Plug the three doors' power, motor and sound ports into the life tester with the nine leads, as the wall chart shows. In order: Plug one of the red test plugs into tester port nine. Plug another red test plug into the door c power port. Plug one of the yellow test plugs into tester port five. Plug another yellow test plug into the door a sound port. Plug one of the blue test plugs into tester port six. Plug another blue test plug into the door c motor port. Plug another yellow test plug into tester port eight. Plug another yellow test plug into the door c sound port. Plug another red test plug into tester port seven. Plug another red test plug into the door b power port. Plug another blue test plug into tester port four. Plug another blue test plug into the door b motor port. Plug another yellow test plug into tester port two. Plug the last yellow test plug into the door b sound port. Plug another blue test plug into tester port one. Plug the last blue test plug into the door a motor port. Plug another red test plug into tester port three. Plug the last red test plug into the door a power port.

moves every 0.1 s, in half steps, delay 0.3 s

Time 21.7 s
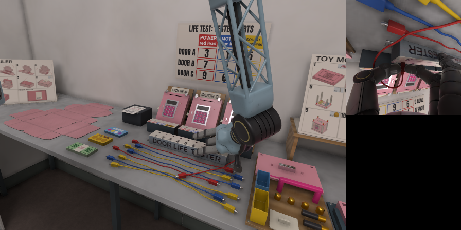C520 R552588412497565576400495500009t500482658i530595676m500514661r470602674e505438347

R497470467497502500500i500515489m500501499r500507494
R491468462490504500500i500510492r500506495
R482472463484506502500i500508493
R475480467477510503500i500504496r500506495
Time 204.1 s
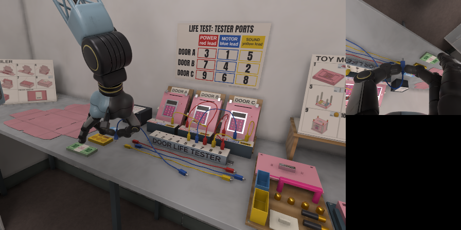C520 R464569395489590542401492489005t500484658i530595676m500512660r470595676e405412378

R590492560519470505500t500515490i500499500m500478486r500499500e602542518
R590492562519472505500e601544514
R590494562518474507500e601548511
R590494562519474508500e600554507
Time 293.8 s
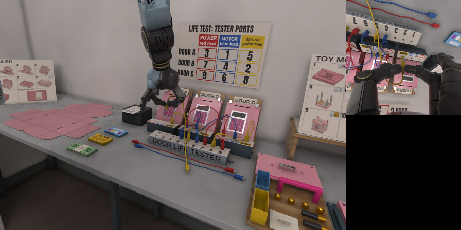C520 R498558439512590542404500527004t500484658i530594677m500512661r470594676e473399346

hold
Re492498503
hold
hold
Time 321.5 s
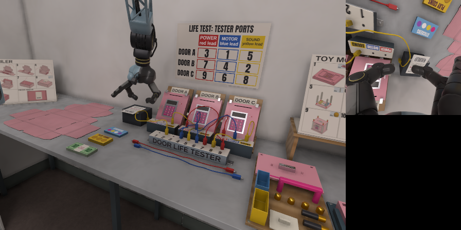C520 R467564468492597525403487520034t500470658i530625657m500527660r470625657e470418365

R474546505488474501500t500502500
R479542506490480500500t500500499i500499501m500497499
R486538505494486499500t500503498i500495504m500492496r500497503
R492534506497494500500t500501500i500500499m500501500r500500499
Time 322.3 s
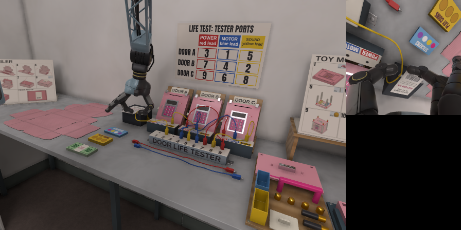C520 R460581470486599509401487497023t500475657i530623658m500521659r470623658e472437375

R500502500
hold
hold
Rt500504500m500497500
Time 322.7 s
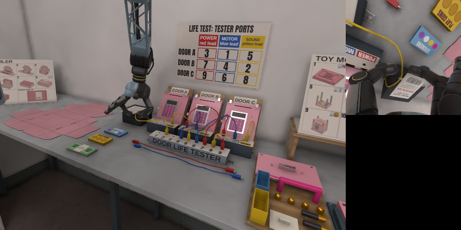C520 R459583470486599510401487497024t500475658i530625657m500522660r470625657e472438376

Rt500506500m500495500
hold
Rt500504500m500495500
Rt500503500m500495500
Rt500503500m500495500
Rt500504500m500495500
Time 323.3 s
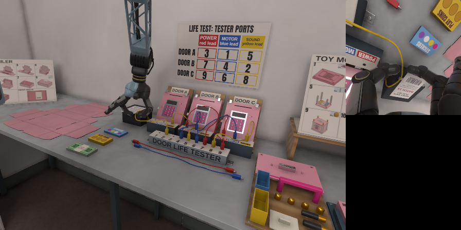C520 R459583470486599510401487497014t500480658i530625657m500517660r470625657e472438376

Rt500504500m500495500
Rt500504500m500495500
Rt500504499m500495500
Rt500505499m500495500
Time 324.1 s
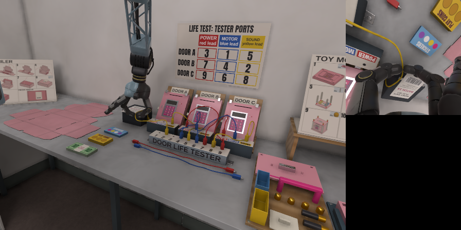C520 R459583470486599510401487497000t500486659i530625657m500509661r470625657e472438376

Rt500517489i500492506m500474482r500493506
Ri500492506m500477484r500492506
Ri500492506r500492506
Ri500492505r500492505
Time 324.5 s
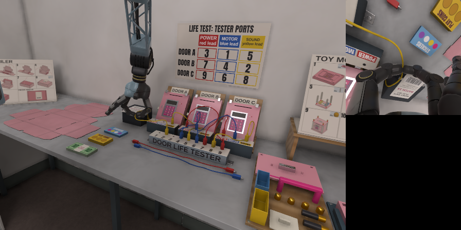C520 R459583470486599510401487497000t500489657i530619662m500505658r470619662e472438376

Ri500492505r500492505
Ri500492505r500492505
Ri500492504r500492505
Ri500492504r500492505
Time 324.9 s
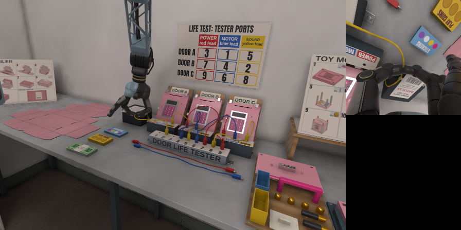C520 R459583470486599510401487497000t500489657i530609668m500505659r470609668e472438376

Ri500493504r500491504
R500496497500498500500r500493503
R500492490i500495503r500495502
R500484483500496500500
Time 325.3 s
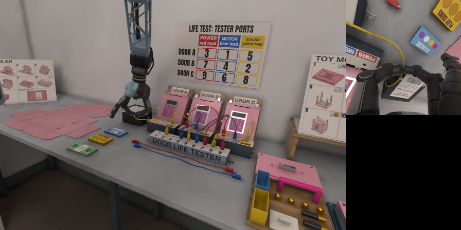C520 R459583470486599510401487497000t500489657i530599673m500505659r470599674e472438376

R497476477500492500500
R499470473500490500500
R500468467500488500500
R501466462500484500500
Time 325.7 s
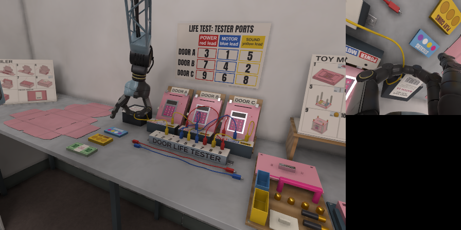C520 R459580467486599509401487493000t500489657i530595676m500505659r470595676e473434373

R499462456499478498500
R500458450499474498500
R500456450500472497500
R501464454500476497500
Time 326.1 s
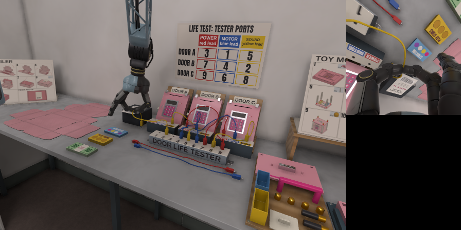C520 R459573459486599508403488481000t500489657i530595676m500505659r470595676e476426367

R499472466499482498500
R500484480499490498500
R500494490
hold
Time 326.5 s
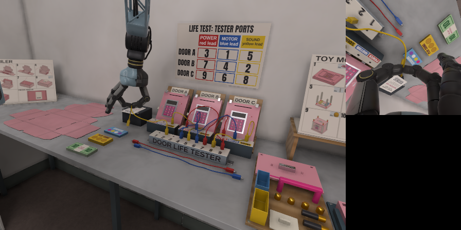C520 R459565450487599506407490464000t500489657i530595676m500505659r470595676e478418360

R500498500
hold
hold
hold
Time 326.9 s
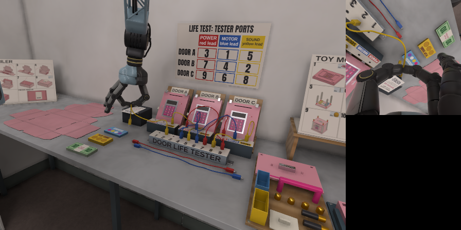C520 R459564449487599506408490463000t500489657i530595676m500505659r470595676e478417359

hold
hold
hold
hold
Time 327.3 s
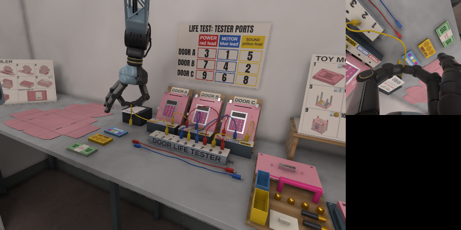C520 R459564449487599506408490463000t500489657i530595676m500505659r470595676e478417359

hold
hold
hold
R501498494500494500500
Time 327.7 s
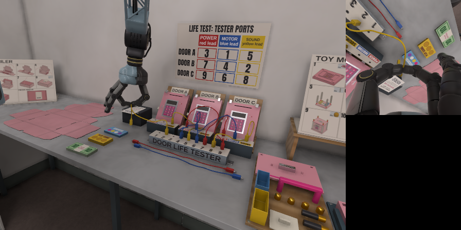C520 R459564449487599506408490463000t500489657i530595676m500505659r470595676e478417359

R502498486500486500500
R502498476500478500500
R503498468500470500500e514492482
R503498460500466500500
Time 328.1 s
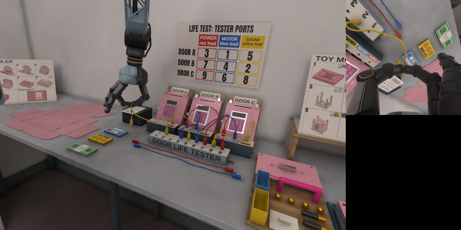C520 R459564448487599505410490459000t500489657i530595676m500505659r470595676e479416358

R501496459500464500500
R503496458500462500500
R506496458502462499500
R506498458500462500500
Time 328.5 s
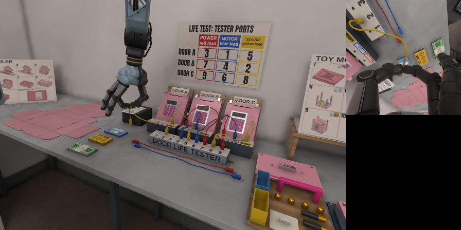C520 R459563440486599502422490438000t500489657i530595676m500505659r470595676e482415354

R509500458500464500500
R516502458500464500500
R522502453500462500500
R527504452500462500500
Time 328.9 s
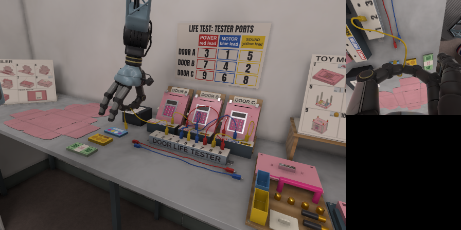C520 R461563431486599499443491419000t500489657i530595676m500505659r470595676e487414349

R529506453500462500500
R528506454497462500500
R528506454497464500500
R529506453500464500500
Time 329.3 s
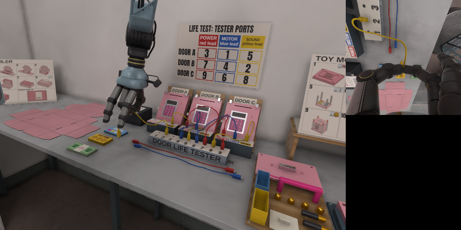C520 R466564421487599496468492406000t500489657i530595676m500505659r470595676e494414342

R529506453500464500500e535510463
R526508458498464501500e547524462
R522514466498466501500e552536466
R517524477499472498500e544544479
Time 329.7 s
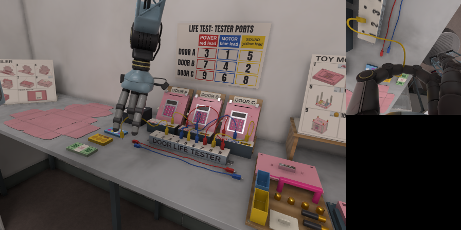C520 R472565411489599492495492400000t500489657i530595676m500505659r470595676e500415335

R512530486499478498500e531540491
R510532493500484500500e520532500
R515530494500488500500e524534495
R520528490500492500500e532542486
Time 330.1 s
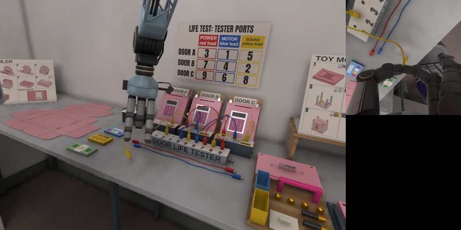C520 R476570405491599489517491402000t500489657i530595676m500505659r470595676e509423330

R522526489e534544479
R520524487502498499500e529536478
R521524484e524530482
R518522484e523526480
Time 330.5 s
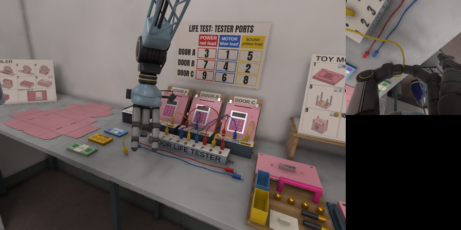C520 R480576403491599489524491403000t500489657i530595676m500505659r470595676e515432327

R518520487500500500500e518524484
R513514490e512516489
R508510494e508510494
hold
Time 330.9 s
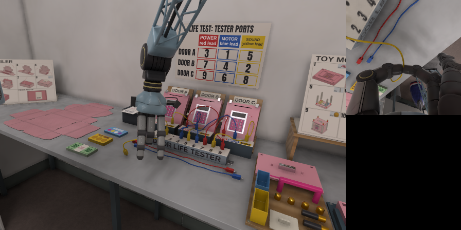C520 R484581400492599489524491403000t500489657i530595676m500505659r470595676e520438323

R503502498
hold
hold
hold
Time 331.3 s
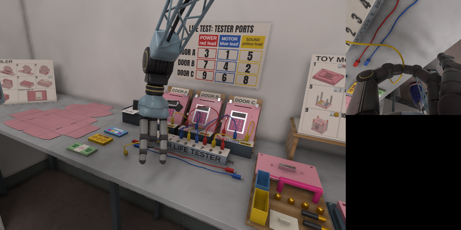C520 R485582399492599489524491403000t500489657i530595676m500505659r470595676e521439322

Rt500512492i500503499m500481487r500503499
Rt500501497i500514492m500496495r500513493
Rt500488501i500517491m500513500r500521488
Rt500484501i500520487m500520501r500525483
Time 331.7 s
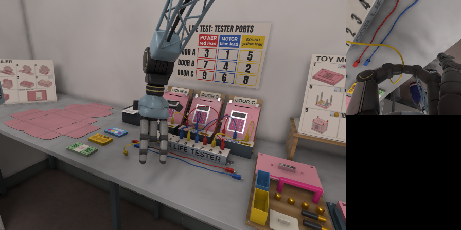C520 R485582399492599489524491403000t500489657i530596676m500505659r470595676e521439322

Rt500483502i500517488m500520502r500518487
Rt500491501i500512490m500511501
Rt500497500i500507494
Rm500499500
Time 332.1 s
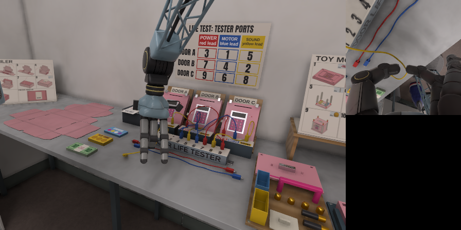C520 R485582399492599489524491403024t500475658i530618663m500523659r470621660e521439322

Ri500504496m500499500
hold
hold
Ri500503497
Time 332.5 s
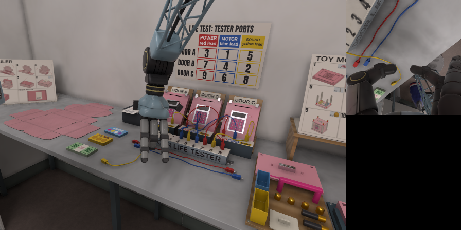C520 R485582399492599489524491403030t500472658i530621660m500526660r470625657e521439322

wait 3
Ri500503497
R499496498
R499488498500502500500
R499474498500506500500i500503497
R499460498500508500500
R496458495500514503500i500503497
R494464495500520503500i500503497
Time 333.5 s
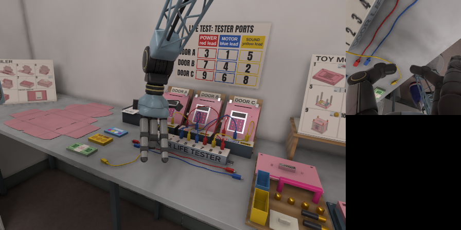C520 R485581399492599489523491403030t500472658i530620661m500526660r470625657e521437321

R490474493501528504500i500503497
R486486491500534507500i500507494
R484494489502536509500
R486498488502536509500i500508493
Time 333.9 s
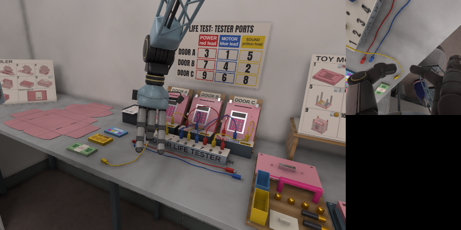C520 R484572398490599491511492401030t500472658i530618663m500526660r470625657e520431317

R484498489502538509500i500503497e506494475
R483496488503538508500e505492474
R484496489503538508500
R484496489503538508500
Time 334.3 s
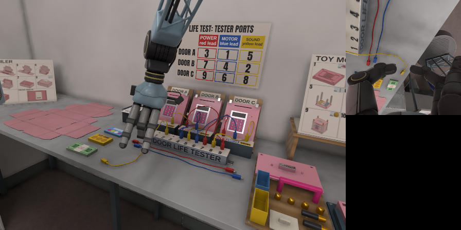C520 R480571396482598496484493402030t500472658i530625657m500526660r470625657e520429313

R484498489505538506500
R482498489505538506500
R483498488506538505500
R484500489508536507500
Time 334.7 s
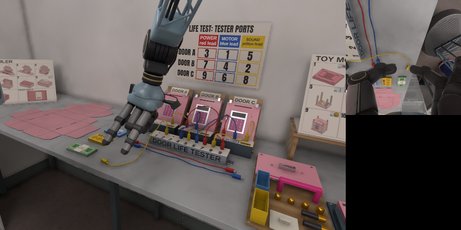C520 R477570394477597504457493410030t500472658i530625657m500526660r470625657e520425308

R483502488508536507500
R484506489508538507500
R484508492510536507500
R484510492512536506500
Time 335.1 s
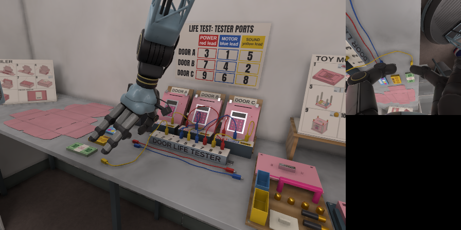C520 R473570392476596515434495425030t500472658i530625657m500526660r470625657e516418307

R487508490511532504500
R487504492507524502500
R489504496504518502500
R492504496506518501500
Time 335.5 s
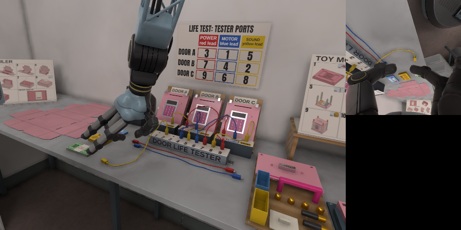C520 R470572391478593529416496446030t500472658i530625657m500526660r470625657e505407315

R491504494506520501500
R489504496507524500500e432478559
R490506493508526501500e444490552
R490508493510530500500e441496558
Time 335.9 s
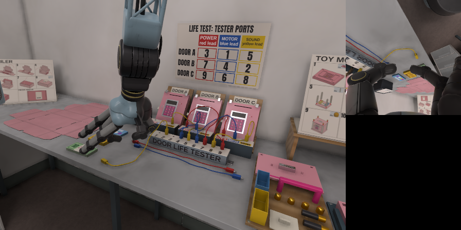C520 R468573390481591536409497459030t500472658i530625657m500526660r470625657e489399329

R482508493510534500500e442502562
R481510492512536499500e447508563
R486510491510534497500e455514557
R488508494508528497500
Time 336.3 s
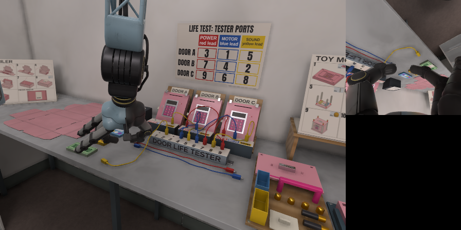C520 R465575389488589545402498479030t500472658i530625657m500526660r470625657e478398341

R489504496506518498500
R494504495503510498500
R499502498502504499500
hold
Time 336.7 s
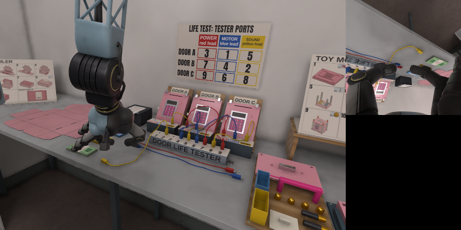C520 R462576388500585552400499502030t500472658i530625657m500526660r470625657e472401350

hold
R497500500497504500500
R496502501493510500500
R494504502490518503500
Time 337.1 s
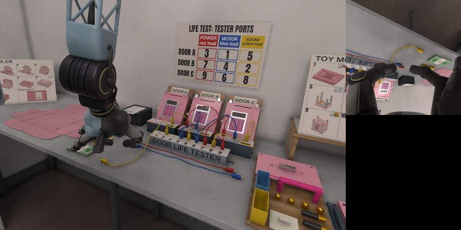C520 R462577387503585553400500505030t500472658i530625657m500526660r470625657e471402351

R494504505485524504500
R492506506482530506500
R490506507480532507500
R492506506480532507500
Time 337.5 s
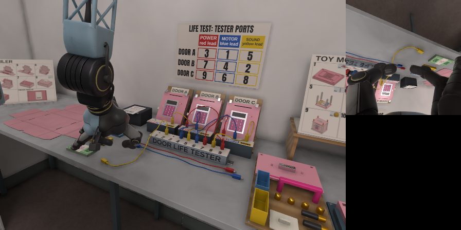C520 R461577388506588548401499515030t500472658i530625657m500526660r470625657e465400353

R492504506480532507500
R492506506480532510500
R493506508481530512500
R495506506483530510500
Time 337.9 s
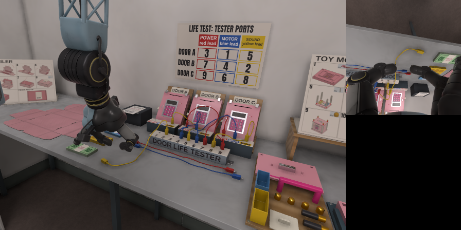C520 R460579389511594533407497537030t500472658i530625657m500526660r470625657e454397357

R494506505484532512500
R492508506484532515500
R496508505485530516500
R496508505486530515500
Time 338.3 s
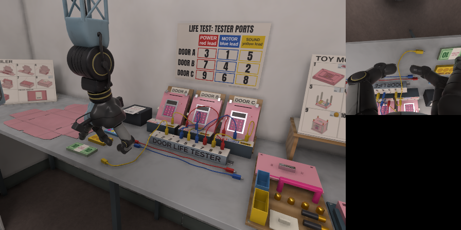C520 R458580390509598519419496558030t500472658i530625657m500526660r470625657e448397359

R495506504488532517500
R494506505489532518500
R496508505489530518500
R495508504492530519500
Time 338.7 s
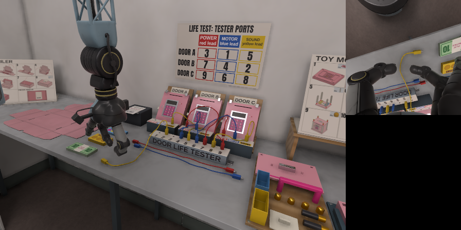C520 R457582391501600507435495576030t500472658i530625657m500526660r470625657e448399361

R495508504493530520500
R497508502493530520500e546518495
R498508504496530521500e550518493
R495508504496532521500e560520487
